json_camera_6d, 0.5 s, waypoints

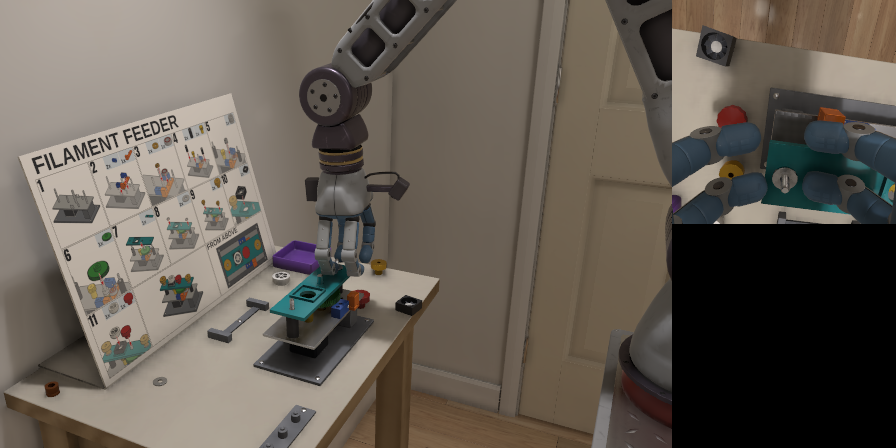R 19 64 922, 8 93 35, -28 36 -89, 25, tips 18 -21 130, 18 20 130, -18 19 130, -18 -19 131. Base. Camera 495, -1 -93 -37
{"arm": {"position": [0.019, 0.064, 0.922], "rotation": [0.958, 0.030, -0.285, -0.276, 0.359, -0.892], "gripper": 0.025, "thumb": [0.018, -0.021, 0.130], "index": [0.018, 0.020, 0.130], "middle": [-0.018, 0.019, 0.130], "ring": [-0.018, -0.019, 0.131]}, "base": [0.000, 0.000, 0.000]}

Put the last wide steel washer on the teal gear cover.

{"arm": {"position": [0.009, 0.046, 0.907], "rotation": [0.961, 0.026, -0.277, -0.268, 0.359, -0.894], "gripper": 0.028, "thumb": [0.018, -0.022, 0.130], "index": [0.018, 0.022, 0.130], "middle": [-0.018, 0.022, 0.130], "ring": [-0.018, -0.022, 0.131]}, "base": [0.000, 0.000, 0.000]}
